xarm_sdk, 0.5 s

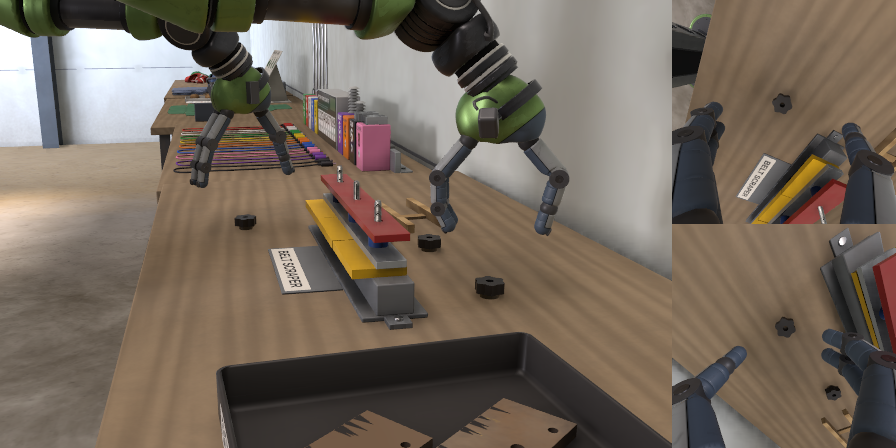R 604 -182 87, 0 0 -100, -90 43 0, 82, tips 0 -50 143, 12 49 144, -12 49 144. L 354 172 89, 0 0 -100, 91 42 0, 126, tips 0 75 145, 12 -74 147, -12 -74 146. Base. Camera 307 -892 280, 16 95 -25, 98 -17 -1
right.set_servo_cartesian([604.0, -181.8, 86.8, -179.9, 0.1, -115.5])
right.set_gripper_position(550)
right.move_thumb(0.0, -50.0, 142.8)
right.move_index(11.5, 48.6, 144.2)
right.move_middle(-11.5, 48.7, 144.2)
left.set_servo_cartesian([353.6, 172.3, 88.8, 180.0, 0.0, 114.8])
left.set_gripper_position(850)
left.move_thumb(0.0, 74.9, 145.5)
left.move_index(11.5, -73.6, 146.7)
left.move_middle(-11.5, -73.9, 146.4)
base.move(0.0, 0.0, 0.0)

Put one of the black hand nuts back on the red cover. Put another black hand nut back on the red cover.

right.set_servo_cartesian([604.0, -181.8, 86.9, -179.9, 0.1, -115.5])
right.set_gripper_position(850)
right.move_thumb(0.0, -75.6, 144.7)
right.move_index(11.5, 73.5, 147.0)
right.move_middle(-11.5, 73.9, 146.3)
left.set_servo_cartesian([353.7, 172.3, 88.8, 180.0, 0.0, 114.8])
left.move_thumb(0.0, 74.8, 145.5)
left.move_index(11.5, -73.6, 147.1)
left.move_middle(-11.5, -74.0, 146.3)
base.move(0.1, 0.0, 0.0)
